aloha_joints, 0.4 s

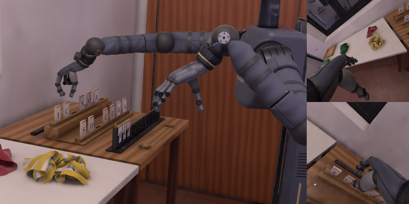R joints 85 18 -87 52 -127 68 -117, 764 -174 160, 2 0 -100, 93 -37 1, 23, tips 15 28 125, 23 66 125, 6 65 125, -10 40 66, -21 39 59. L joints -13 69 50 127 78 -97 20, 381 438 293, 0 0 -100, -100 0 0, 96, tips 15 12 123, 21 -106 124, 4 -106 125, -13 -107 122, -28 -104 102. Torso joints 649. Base. Camera 515 1777 654, -5 -97 -25, -100 3 6
[-0.228, 1.197, 0.879, 2.214, 1.364, -1.688, 0.342, 1.00, 0.015, 0.012, 0.123, 0.021, -0.106, 0.124, 0.004, -0.106, 0.125, -0.013, -0.107, 0.122, -0.028, -0.104, 0.102, 1.487, 0.308, -1.515, 0.899, -2.224, 1.189, -2.046, 0.23, 0.015, 0.028, 0.125, 0.023, 0.066, 0.125, 0.006, 0.065, 0.125, -0.010, 0.040, 0.066, -0.021, 0.039, 0.059, 0.649, 0.000, 0.000, 0.000]

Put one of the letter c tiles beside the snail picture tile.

[-0.228, 1.197, 0.879, 2.213, 1.364, -1.688, 0.341, 1.00, 0.015, 0.012, 0.123, 0.021, -0.106, 0.124, 0.004, -0.106, 0.125, -0.013, -0.107, 0.122, -0.028, -0.104, 0.102, 1.466, 0.294, -1.527, 0.873, -2.240, 1.159, -2.040, 0.23, 0.015, 0.028, 0.125, 0.023, 0.065, 0.125, 0.006, 0.066, 0.125, -0.010, 0.040, 0.065, -0.022, 0.039, 0.059, 0.650, 0.000, 0.000, 0.000]
